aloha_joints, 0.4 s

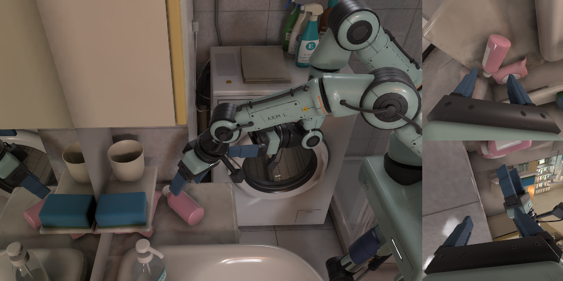R joints -27 39 -31 138 -11 -93 0, 468 -123 166, 97 20 11, -20 98 0, 91. L joints -44 56 -39 70 14 38 -34, 572 -38 98, 42 -12 -90, 66 72 21, 65. Torso joints 328. Camera 524 591 753, -2 -77 -64, -100 3 0
[-0.771, 0.975, -0.682, 1.214, 0.252, 0.667, -0.585, 0.69, -0.463, 0.675, -0.548, 2.406, -0.188, -1.626, -0.007, 0.97, 0.328]

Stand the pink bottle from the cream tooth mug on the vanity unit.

[-0.665, 1.159, -0.670, 0.822, 0.205, 1.056, -0.592, 0.69, -0.463, 0.675, -0.548, 2.407, -0.188, -1.627, -0.008, 0.97, 0.328]
